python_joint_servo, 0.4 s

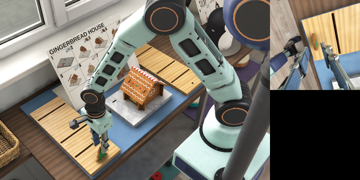R joints -38 32 -1 120 2 29 126, 360 251 119, -1 1 -100, 100 -1 -1, 34. Torso joints 427. Base. Camera -178 627 1052, 49 -51 -71, -72 -70 0
arm.servo_j([-0.656, 0.553, -0.013, 2.092, 0.035, 0.498, 2.192])
arm.gripper.move(0.034)
torso.move(0.427)
base.move(0.000, 0.000, 0.000)

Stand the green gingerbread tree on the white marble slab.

arm.servo_j([-0.655, 0.622, -0.013, 2.088, 0.042, 0.433, 2.184])
